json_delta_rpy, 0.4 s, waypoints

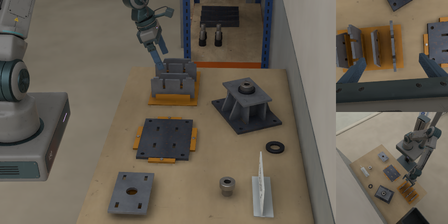R 468 363 163, 35 -3 -94, -7 -100 0, 110. Base. Camera 564 -1231 935, -5 85 -53, 100 3 -4

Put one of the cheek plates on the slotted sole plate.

{"arm": {"position": {"x": 11.6, "y": -2.7, "z": -28.1}, "rotation": {"roll": 0.3, "pitch": -0.3, "yaw": 0.5}, "grip": 0.53}}
